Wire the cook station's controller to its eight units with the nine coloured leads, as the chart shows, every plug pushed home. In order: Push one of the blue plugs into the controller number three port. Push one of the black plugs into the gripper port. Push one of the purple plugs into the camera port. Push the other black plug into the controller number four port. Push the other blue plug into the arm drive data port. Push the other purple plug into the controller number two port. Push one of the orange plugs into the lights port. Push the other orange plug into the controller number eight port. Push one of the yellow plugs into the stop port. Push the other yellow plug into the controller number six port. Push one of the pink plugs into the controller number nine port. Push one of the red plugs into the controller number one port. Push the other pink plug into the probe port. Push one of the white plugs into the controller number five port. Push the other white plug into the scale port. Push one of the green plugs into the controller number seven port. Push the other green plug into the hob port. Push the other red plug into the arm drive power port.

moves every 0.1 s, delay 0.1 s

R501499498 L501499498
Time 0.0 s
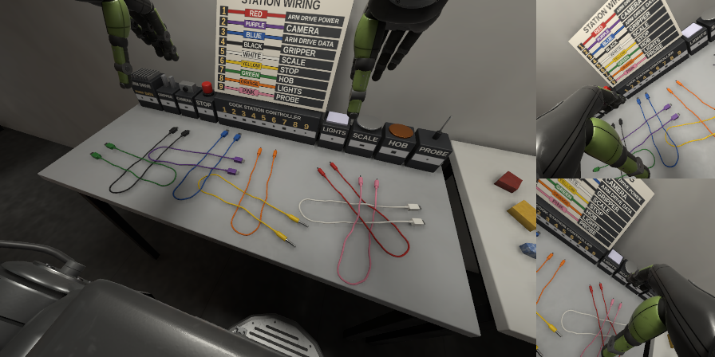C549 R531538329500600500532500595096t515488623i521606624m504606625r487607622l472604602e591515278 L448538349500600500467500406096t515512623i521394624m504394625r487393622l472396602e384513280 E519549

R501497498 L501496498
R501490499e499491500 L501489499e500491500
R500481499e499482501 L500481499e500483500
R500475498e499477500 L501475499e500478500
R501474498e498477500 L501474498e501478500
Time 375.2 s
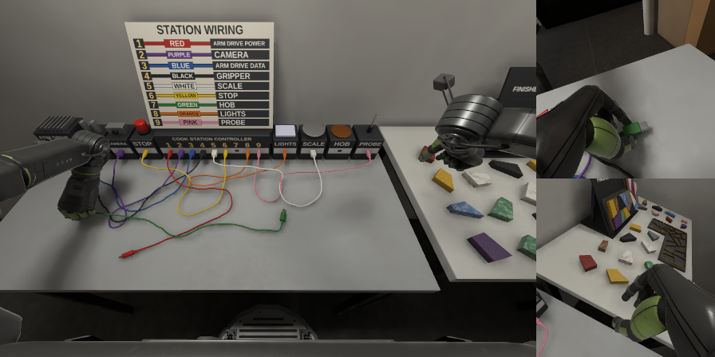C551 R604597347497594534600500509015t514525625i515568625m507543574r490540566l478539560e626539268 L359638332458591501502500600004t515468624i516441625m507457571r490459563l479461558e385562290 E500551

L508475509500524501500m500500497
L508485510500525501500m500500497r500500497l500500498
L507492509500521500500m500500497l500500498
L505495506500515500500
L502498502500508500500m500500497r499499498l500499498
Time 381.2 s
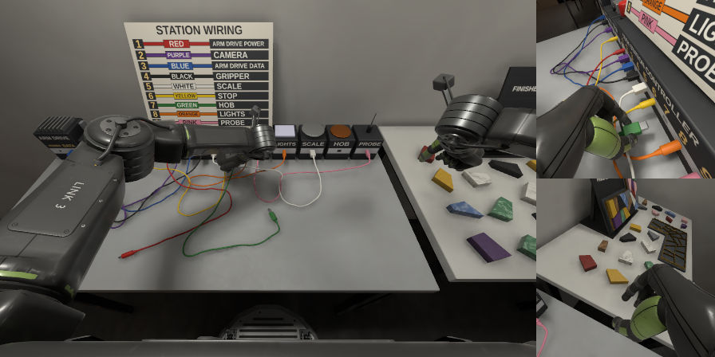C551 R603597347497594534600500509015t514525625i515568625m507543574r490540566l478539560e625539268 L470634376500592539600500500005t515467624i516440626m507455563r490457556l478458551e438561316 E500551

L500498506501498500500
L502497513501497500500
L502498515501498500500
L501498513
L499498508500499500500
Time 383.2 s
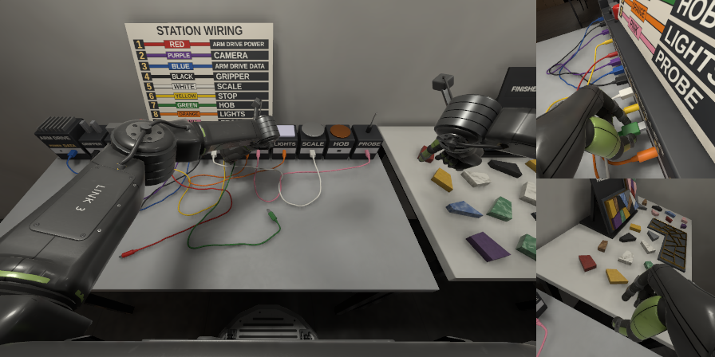C551 R603597347497594534600500509015t514525625i515568625m507543574r490540566l478539560e625539269 L471633385498592539600501504004t514466624i515440626m507455563r490457556l478458551e447563317 E500551

L498498494
L499498495
L500497497
L500497499
L499497501
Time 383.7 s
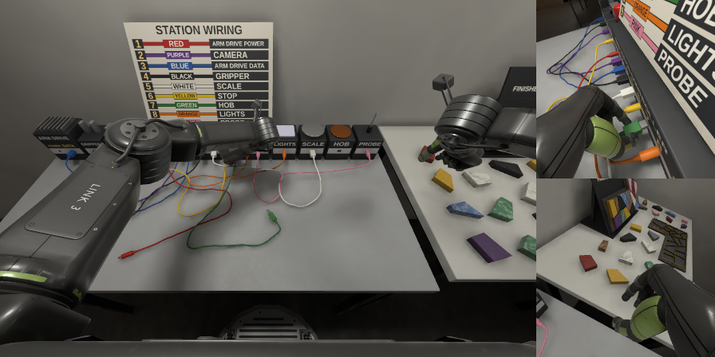C551 R603598347497594534600500509015t514525625i515568625m507543574r490540566l478539560e625539268 L471633383498592540600501504005t517467624i516440626m507455563r490457556l478458551e445562316 E500551

L499499503t502480493
L499499504
L499499504
hold
hold
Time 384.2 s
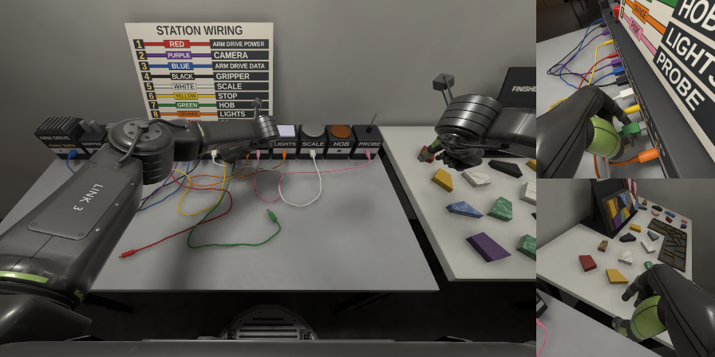C551 R603597347497594534600500509015t514525625i515568625m507543574r490540566l478539560e625539269 L471633385498592540600501504004t515466624i516439626m507455563r490457556l478458551e446563317 E500551

L500499503
L500499504
hold
L500499504
hold
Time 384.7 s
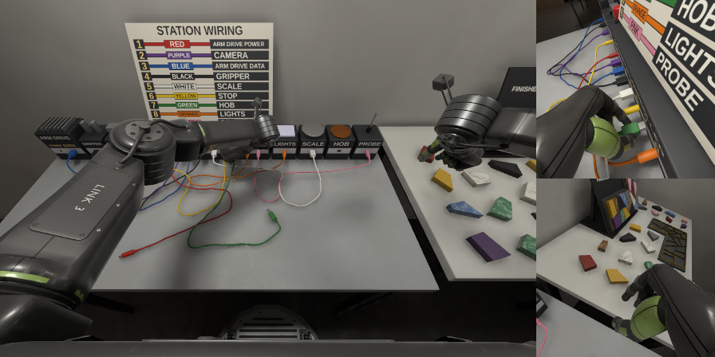C551 R603597347497594534600500509015t514525625i515568625m507543574r490540566l478539560e625539269 L471633385498592540600501504004t514466624i515439626m507455563r490457556l478458551e446563317 E500551

Lt507481493
L500499503
L500499499
L499499494
L499500495
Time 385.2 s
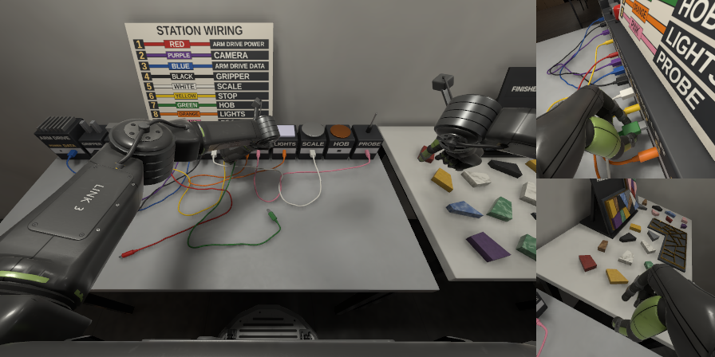C551 R603597347497594534600500509015t514525625i515568625m507543574r490540566l478539560e625539269 L471633384498592540600501504004t516466624i516439626m507455563r490457556l478458551e446563317 E500551

L498501497
L497501499t501481493
L498500502
L499499504
L499498505
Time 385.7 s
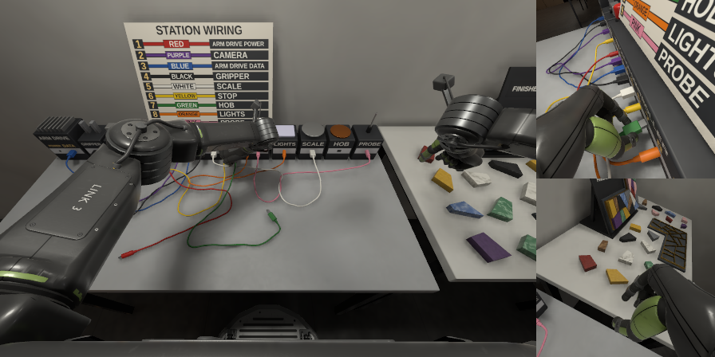C551 R603597347497594534600500509015t514525625i515568625m507543574r490540566l478539560e625539268 L470634384498592540600501504004t517466624i516439626m507455563r490457556l478458551e445563317 E500551

hold
hold
hold
L501499499
L501499496
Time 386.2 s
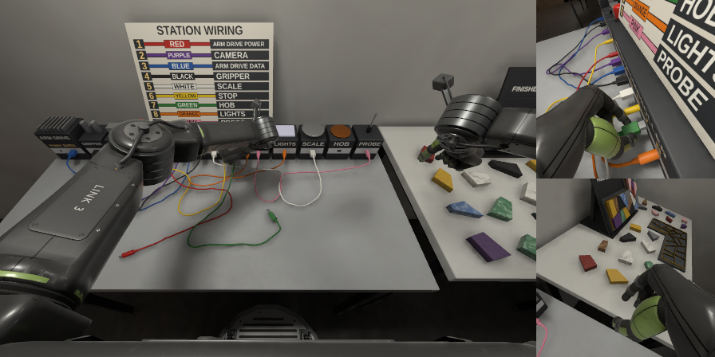C551 R603597347497594534600500509015t514525625i515568625m507543574r490540566l478539560e625539269 L470634385498592540600501504004t515466624i516439626m507455563r490457556l478458551e446563317 E500551

L500499495
L499498494
hold
hold
hold
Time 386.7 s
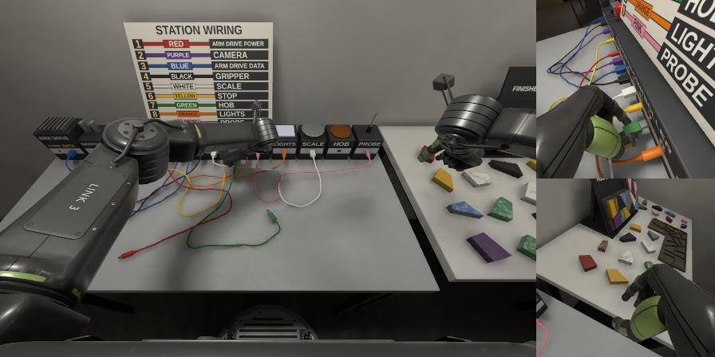C551 R603597347497594534600500509015t514525625i515568625m507543574r490540566l478539560e625539268 L471633382498591540600501504004t517466624i516439626m507455563r490457556l478458551e444562316 E500551

hold
hold
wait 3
Lt501481493i504523490
hold
hold
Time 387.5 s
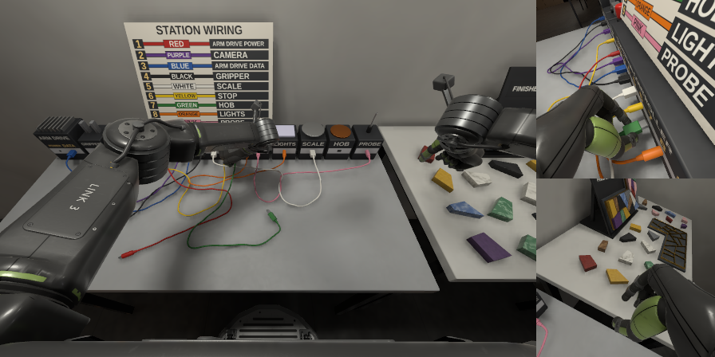C551 R603597347497594534600500509015t514525625i515568625m507543574r490540566l478539560e625539268 L471633382498592540600501504004t517467624i516440626m507455563r490457556l478458551e444563316 E500551

hold
L499499499500505500500
L498500500500509500500
L498499502
L498499503500502500500
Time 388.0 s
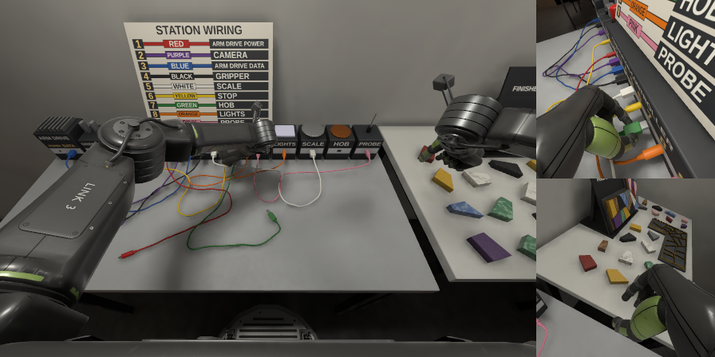C551 R603597347497594534600500509015t514525625i515568625m507543574r490540566l478539560e625539268 L471634383501592540600501497005t516467624i518440625m507455563r490457556l478458551e442562316 E500551

L500499503
L500499503
hold
hold
L500499500
